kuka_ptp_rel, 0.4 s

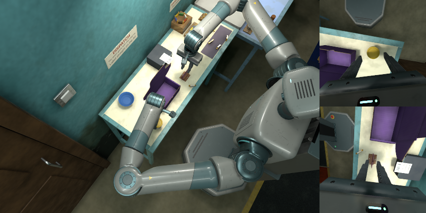R joints 95 38 -98 119 -89 84 -8, 518 -154 965, 0 0 -100, 100 -3 0, 30. L joints 91 44 -96 123 -91 84 -85, 497 186 943, -2 -2 -100, -28 96 -1, 84. Torso joints 716. Base. Camera 312 482 2083, 17 -30 -94, -84 -54 2

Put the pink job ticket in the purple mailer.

R: PTP_REL {A1 -0.17, A2 0.63, A3 -0.60, A4 0.10, A5 -0.49, A6 -0.54, A7 -0.51}
L: PTP_REL {A1 -0.18, A2 -0.11, A3 -0.18, A4 0.57, A5 -0.97, A6 -0.01, A7 -0.49}
